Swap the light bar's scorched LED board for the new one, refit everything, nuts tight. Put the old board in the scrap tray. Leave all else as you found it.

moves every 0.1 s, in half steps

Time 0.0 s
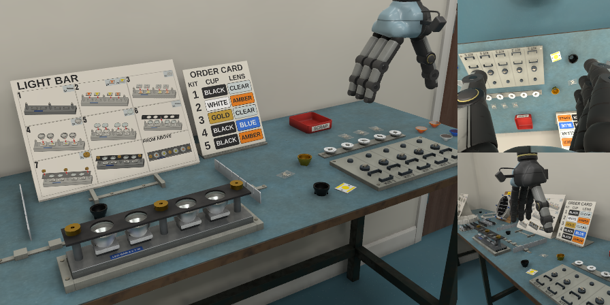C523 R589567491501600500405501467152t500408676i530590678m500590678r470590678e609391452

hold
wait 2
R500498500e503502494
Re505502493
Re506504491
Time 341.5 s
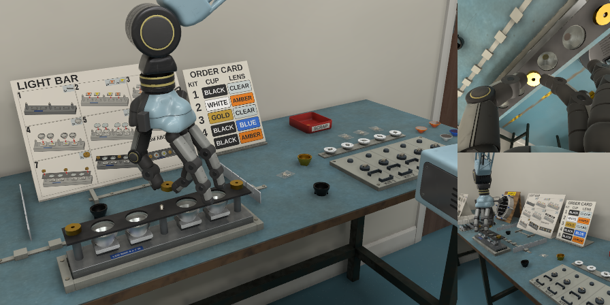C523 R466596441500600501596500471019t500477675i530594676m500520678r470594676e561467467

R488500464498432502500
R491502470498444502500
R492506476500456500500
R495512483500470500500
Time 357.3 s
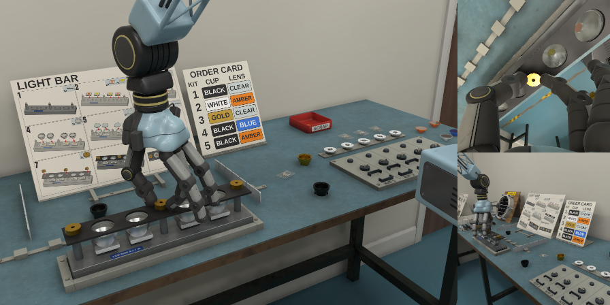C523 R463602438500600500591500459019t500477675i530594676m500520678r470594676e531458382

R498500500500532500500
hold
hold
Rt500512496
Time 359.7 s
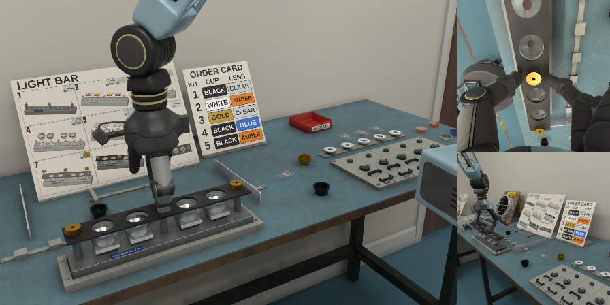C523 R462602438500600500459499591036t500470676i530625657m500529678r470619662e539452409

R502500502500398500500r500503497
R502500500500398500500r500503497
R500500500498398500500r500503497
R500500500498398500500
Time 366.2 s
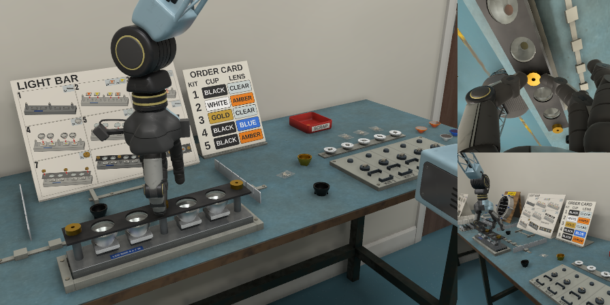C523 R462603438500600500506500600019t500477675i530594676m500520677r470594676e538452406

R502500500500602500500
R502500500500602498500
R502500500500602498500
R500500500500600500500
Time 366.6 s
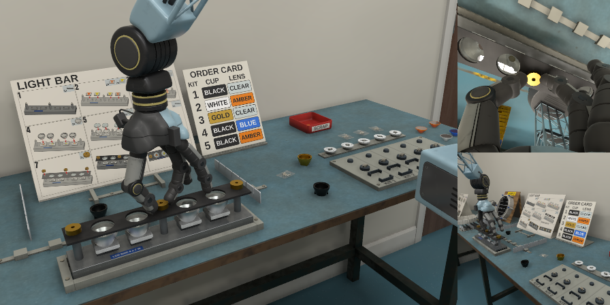C523 R462603438500600500574500567019t500477675i530594676m500520677r470594676e535454395

R502500500500598500500
R502500500502598498500
R500500500502598498500
R500500500500598498500
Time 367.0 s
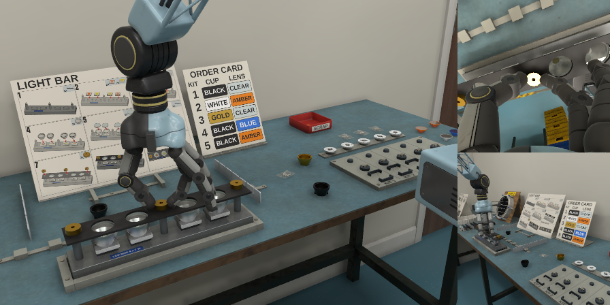C523 R462602438500600500600500500019t500477675i530594676m500520677r470594676e532457385

R500500500500596500500
R500500500500568500500
R500500500500530500500
hold
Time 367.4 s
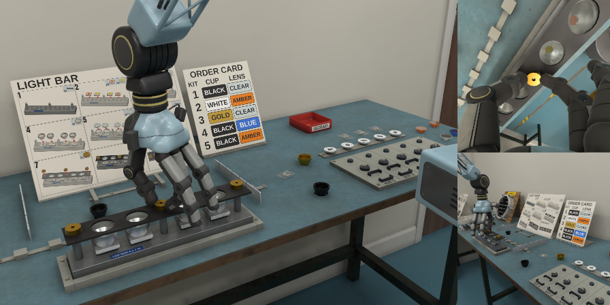C523 R463602438500600500588500452019t500478675i530594676m500520677r470594676e529460379

hold
R500498500t500508497m500487495
R500496500t500502499m500497499
R500496500500498500500t500499500m500501500
hold
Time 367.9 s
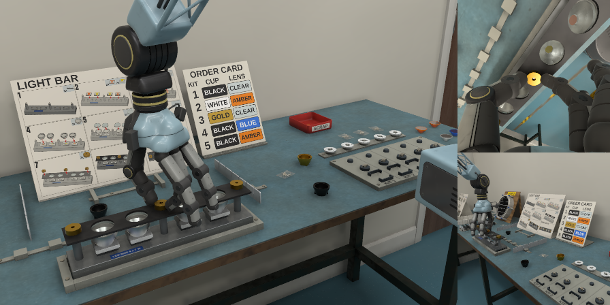C523 R462602438500600500588500453022t500477675i530594676m500522678r470594676e530460379

R500498500500496500500t500499500
R500498500500488500500t500499500m500500499
R502498500500456500500t500495500i500504498m500503500r500504498
R502500500500422500500t500494500i500513493m500506500r500514493
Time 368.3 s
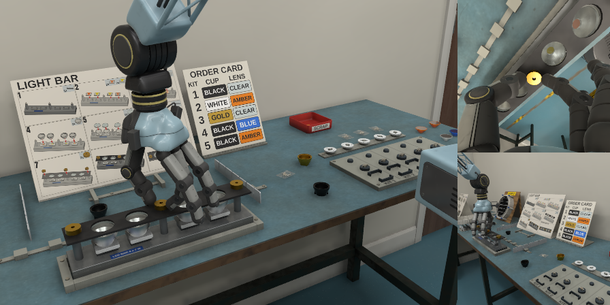C523 R462602438500600500594500466025t500475675i530595676m500523677r470595676e530459381

R502500502500404500500i500517491r500517491
R500500500500402500500i500520488r500520488
R500498500500402502500r500514491
R500498500500402502500t500499501i500511492r500511492
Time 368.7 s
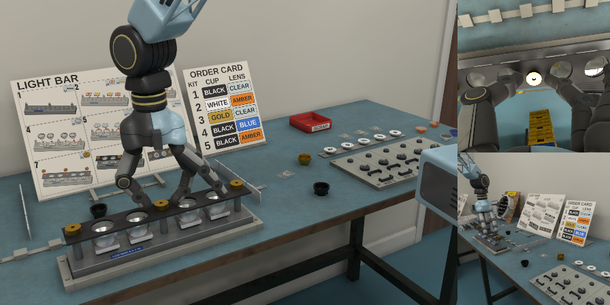C523 R462602438500600500593500538035t500470675i530616664m500528678r470616664e533455390

R502500500500402500500i500508494r500508494
R500500500500400500500i500506495r500506495
R500500500500400500500
R502498500500398500500
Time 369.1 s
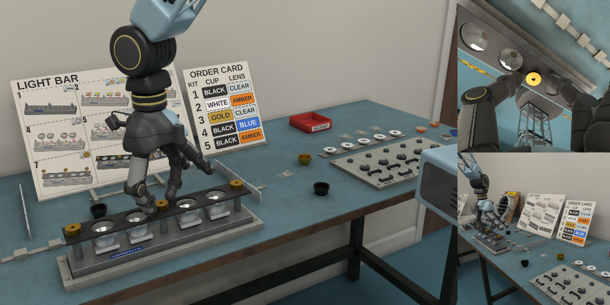C523 R462602438500600501542499591036t500469676i530624658m500529678r470624658e536453400

R502498500498398500500i500501499r500502498
R500498500498398502500
R500500500500398502500
R502500500500398500500
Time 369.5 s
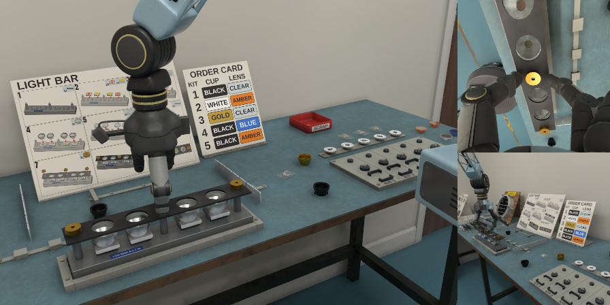C523 R462602438500600500467500594036t500469676i530624657m500529678r470623659e540452411

R502500500500400500500
R500500502500400500500
R500498500498398500500
R500498498498398500500
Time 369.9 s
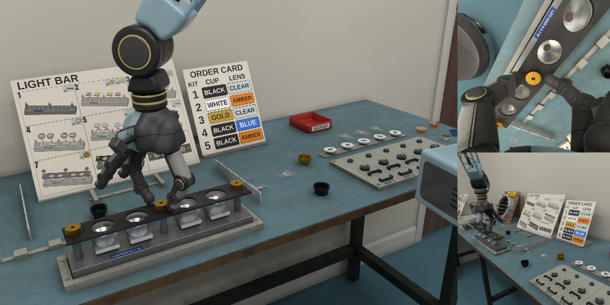C523 R462602438500600500411500545036t500469676i530624657m500529678r470623659e543452421

R502500502500398502500
R502500500500398502500
R500500500500398500500
R500500500500400500500
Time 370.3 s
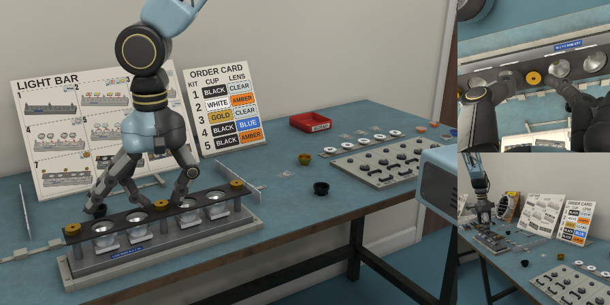C523 R462602438500600500405500469036t500469676i530624657m500529678r470623659e546454432

R502500500500402500500
R502500500500404500500
R500500500500404500500
R500500500500402500500
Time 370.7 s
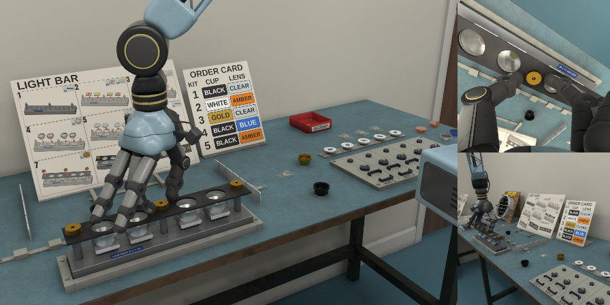C523 R463602438501600500450501413036t500469676i530624657m500529678r470623659e549457441

R500500500500402502500
R502500500500404502500
R500500500500404500500
R500498500500404500500
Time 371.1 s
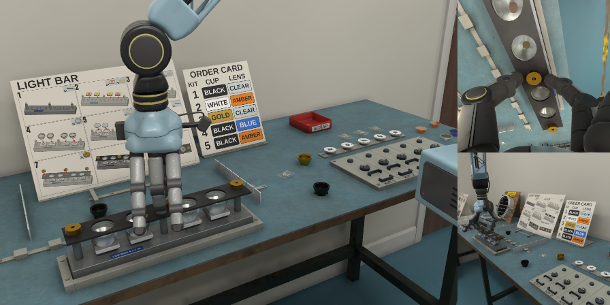C523 R463602438500600500521500402036t500469676i530624657m500529678r470623659e552461451

R500500500500404500500
R502500502500406502500
R500500500500408502500
R500500500500408500500
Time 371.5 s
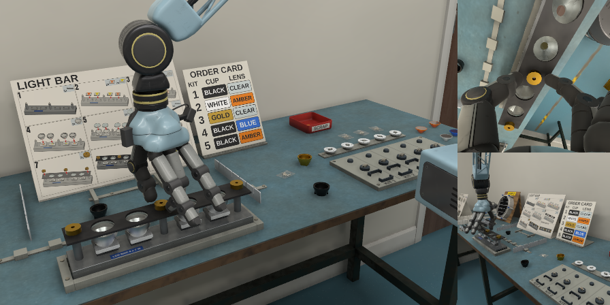C523 R463602438500600500580500440036t500469676i530624657m500529678r470623659e555467460

R500500500500422500500
R500500502500456500500
R502500498
hold
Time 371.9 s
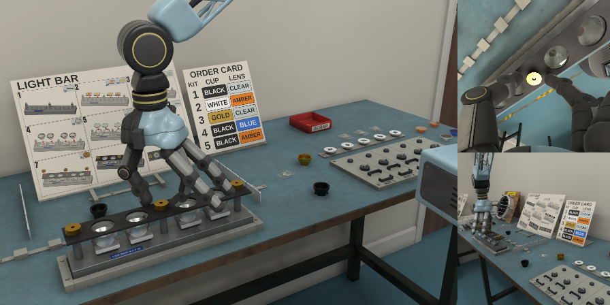C523 R463602438500600500596500473036t500469676i530624657m500529678r470623659e556471465

hold
R500502502t500504500m500498501r500502498
R500504500t500506500m500495501
Rm500496500
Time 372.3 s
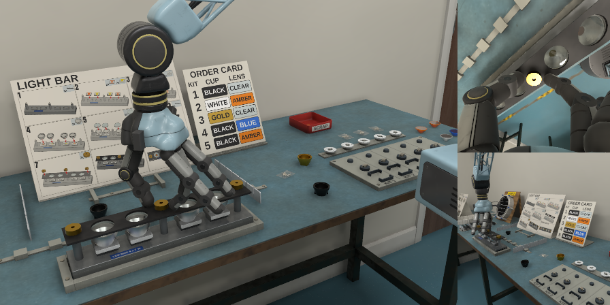C523 R463603438500600500596500473030t500473676i530624657m500526679r470622659e555471465

Rt500506500m500494500
R500498500500502500500t500502500m500498500
Rt500504498i500499501m500493498r500502498
R500500500500504500500t500509497i500494505m500486495r500499501
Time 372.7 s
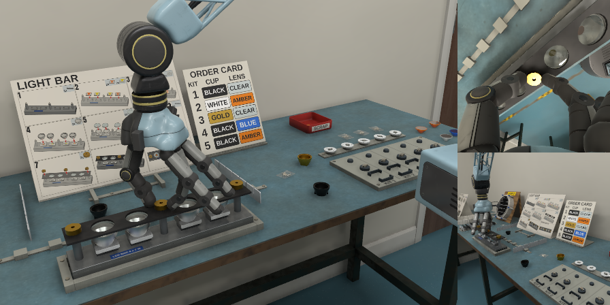C523 R463603438500600500596500472022t500477676i530624657m500522678r470621660e555471464

R502500500500512500500t500514495i500493506m500479492r500495504
R500498500500542500500t500513495i500492506m500479492r500492506
R500498500500574500500t500514495i500492506r500491507
R500500500500590500500i500492506m500479492r500492506
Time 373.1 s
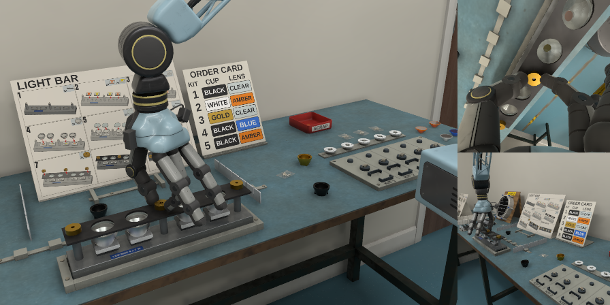C523 R463603438500600500578500437019t500479675i530614665m500521677r470613666e554468461

R500500500500594500500i500492505r500492505
R500500500500594500500i500492505r500496503
R500498500500596500500i500492505r500497502
R500500500498598498500i500492505r500496502
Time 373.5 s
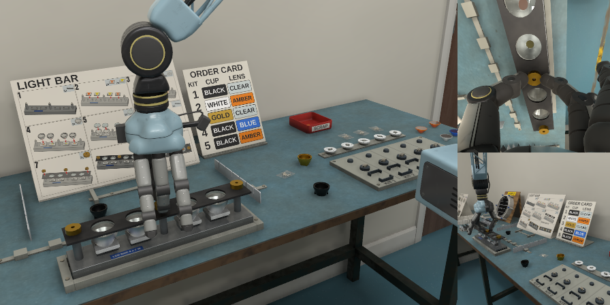C523 R463603438500600500517500402019t500479675i530605671m500521678r470608671e552461451

R500500500498598498500i500492505r500499501
R498500500500596500500i500492504r500499501
R498500500500596500500r500498501
R498500500500598500500r500500499
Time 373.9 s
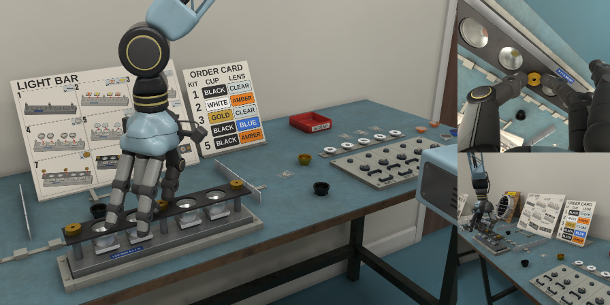C523 R463603438500600500447500415019t500479675i530596676m500521678r470603673e549457442

R498500500500600498500i500498501r500502499
R500500500500600498500
R500500502500600500500
R500500502500602500500
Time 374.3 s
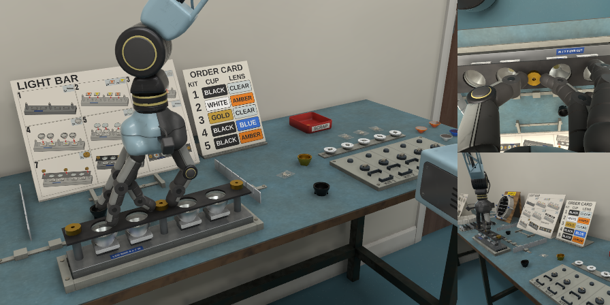C523 R463603438500600500403500474019t500479675i530595676m500520678r470605672e546454432

R500500500500602500500
R500500502500602500500
R500500502500602500500
R500500502500602500500
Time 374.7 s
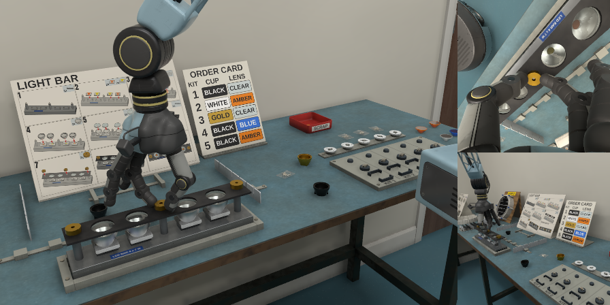C523 R463603438500600500413500549019t500478675i530595676m500520678r470606672e543452422

R500500502500602500500
R500500502500602500500
R502502502500602498500
R502502502500602498500
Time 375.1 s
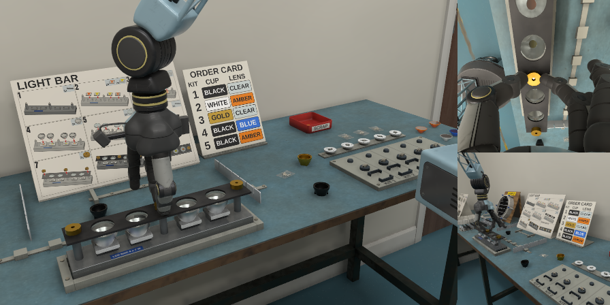C523 R462603438500600499471501596019t500478675i530595676m500520678r470606672e540452412

R502500500500602500500t500513495m500481492
R502500500502602500500
R502502500500602498500
R502502500500602498500
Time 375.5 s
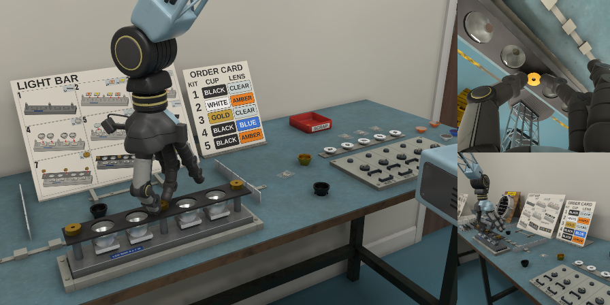C523 R462603438500600499546501589019t500478675i530595676m500520677r470606672e537453402

R502500500500602500500
R502500500502602500500
R502502500500600498500
R502502500500600498500
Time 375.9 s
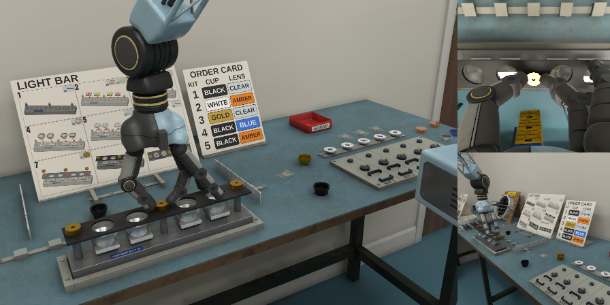C523 R462603438500600499595501533019t500478675i530595676m500520677r470606672e533455391

R500502500500598498500
R500502500500598498500
R500502500502598498500
R502502498500576500500m500479492
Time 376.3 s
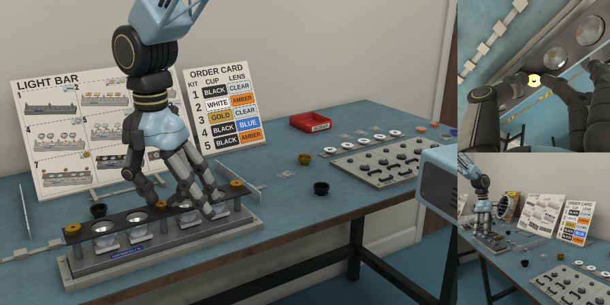C523 R463602439500600500593500462018t500480675i530595676m500521677r470606672e530459382

R499504494500538500500
hold
Rt500507498i500501499m500486495r500503498
Rt500503500i500505497m500492498r500505496
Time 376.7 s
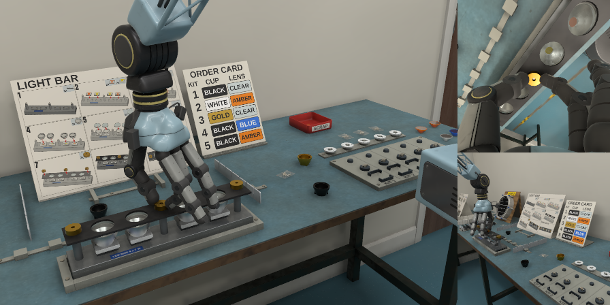C523 R463602438500600500588500453017t500480675i530595676m500520677r470606671e530460379

Rt500502500i500503499m500496499r500502498
Rt500501500i500499501m500499500r500499501
Rt500500499m500500499
Rm500500499r500502499
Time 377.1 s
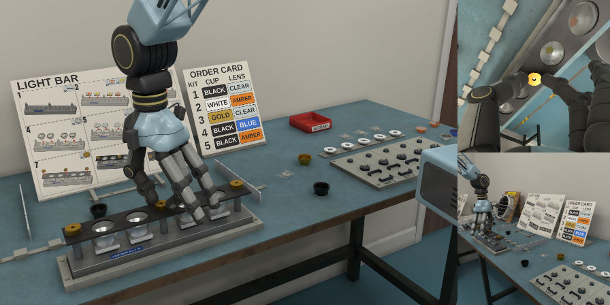C523 R462602438500600500588500453020t500479675i530596676m500522677r470605672e530460379

Rt500499500
R500502498t500499500m500501500
Rt500495500i500501499m500504500r500501499
Rt500488501i500515492m500509501r500508494
Rt500483501i500520488m500512501r500512492
